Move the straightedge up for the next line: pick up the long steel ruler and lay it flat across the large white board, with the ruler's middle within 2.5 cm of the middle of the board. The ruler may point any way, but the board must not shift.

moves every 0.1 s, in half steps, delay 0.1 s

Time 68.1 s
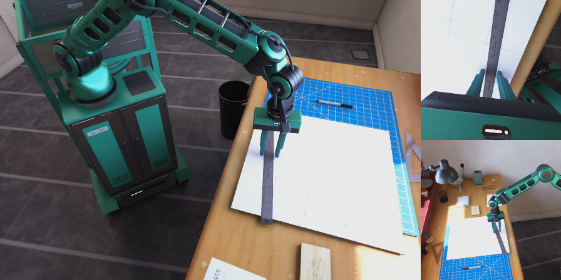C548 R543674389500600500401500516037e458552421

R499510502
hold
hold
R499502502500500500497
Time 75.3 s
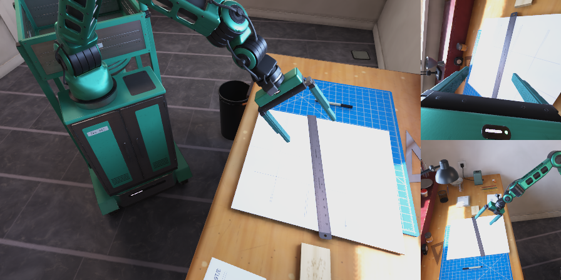C548 R567640384564572474426568506128e434534418

hold
hold
hold
hold
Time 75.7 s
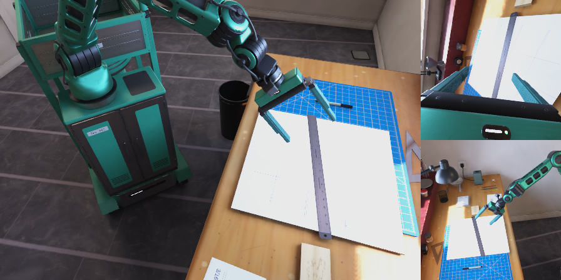C548 R567640384564572474426567506128e434534418

hold
hold
hold
hold
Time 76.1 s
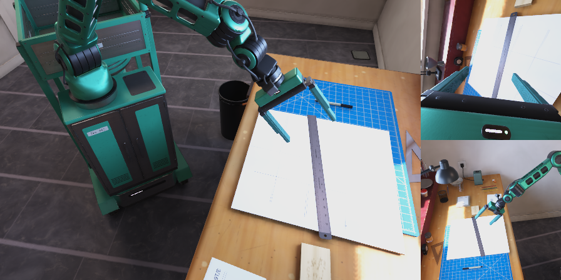C548 R567640384564572474426567506128e434534418

done
